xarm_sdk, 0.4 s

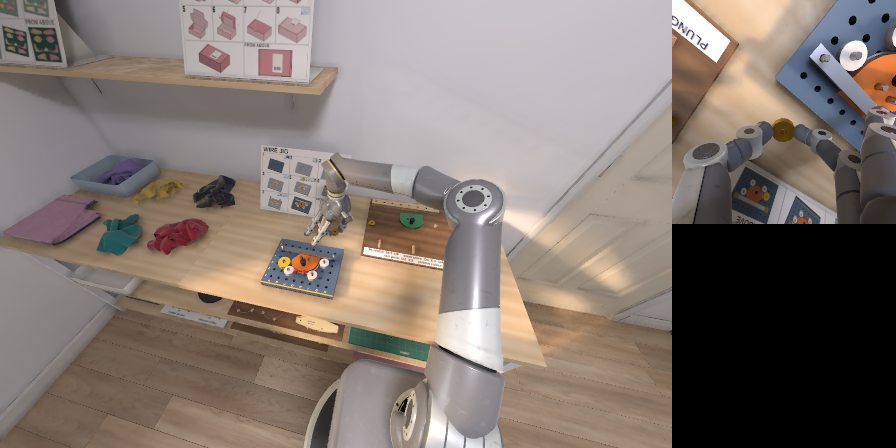R 606 307 89, -2 3 -100, -61 79 3, 24, tips 0 -25 176, 30 105 172, 0 22 178, -30 107 171. Base. Camera 19 174 758, 67 15 -72, 21 -98 0
arm.set_servo_cartesian([606.3, 307.0, 89.3, 178.0, 0.0, -142.1])
arm.set_gripper_position(132)
arm.move_thumb(0.0, -25.4, 175.6)
arm.move_index(30.3, 105.1, 172.1)
arm.move_middle(0.0, 21.5, 177.8)
arm.move_ring(-30.3, 106.6, 171.2)
base.move(0.0, 0.0, 0.0)

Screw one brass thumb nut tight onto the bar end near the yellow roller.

arm.set_servo_cartesian([564.9, 390.0, 102.0, 177.7, 0.2, -113.5])
arm.set_gripper_position(50)
arm.move_thumb(0.0, -20.6, 174.2)
arm.move_index(30.3, 110.9, 167.6)
arm.move_middle(0.0, 14.5, 175.7)
arm.move_ring(-30.3, 110.9, 168.0)
